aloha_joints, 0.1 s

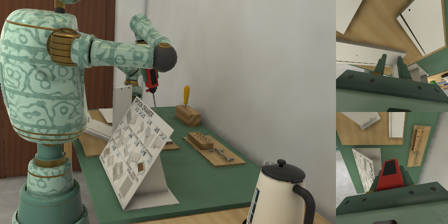R joints 91 25 -72 120 135 -140 -140, 394 -78 344, 23 -4 -97, 94 25 21, 42. L joints 77 56 -100 105 117 -69 -84, 383 206 111, -17 -38 -91, 59 -78 22, 31. Torso joints 394. Base. Camera -81 -1507 644, 35 89 -28, 94 -35 7
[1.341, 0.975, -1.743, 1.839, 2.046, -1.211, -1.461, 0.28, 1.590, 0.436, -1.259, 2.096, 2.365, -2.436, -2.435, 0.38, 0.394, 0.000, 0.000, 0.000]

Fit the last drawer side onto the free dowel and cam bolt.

[1.316, 0.948, -1.725, 1.752, 2.101, -1.167, -1.416, 0.64, 1.592, 0.436, -1.259, 2.096, 2.367, -2.436, -2.435, 0.29, 0.394, 0.000, 0.000, 0.000]
